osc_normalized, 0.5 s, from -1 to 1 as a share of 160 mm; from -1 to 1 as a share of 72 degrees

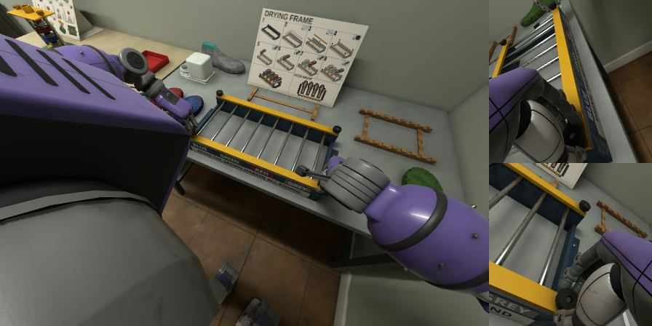R 433 17 91, 1 0 -100, 99 12 0, 24, tips 15 27 125, 25 65 126, 7 66 126, -10 42 56. L 313 474 90, -1 0 -100, -42 91 1, 24, tips 14 -27 125, 24 -66 126, 6 -66 127, -10 -42 56. Base. Head 40 57. Camera 122 45 541, 41 35 -84, 65 -76 0

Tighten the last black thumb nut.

[-0.011, 0.000, -0.005, -0.004, 0.005, 0.756, 0.45, 0.000, -0.006, 0.000, 0.000, 0.007, 0.000, 0.000, 0.007, 0.000, 0.000, 0.000, 0.000, -0.002, 0.003, 0.005, 0.001, -0.001, 0.689, 0.42, 0.001, 0.010, -0.002, 0.001, -0.014, -0.003, 0.000, -0.015, -0.003, 0.000, 0.000, 0.000, 0.000, 0.000, 0.000, 0.000, 0.000]
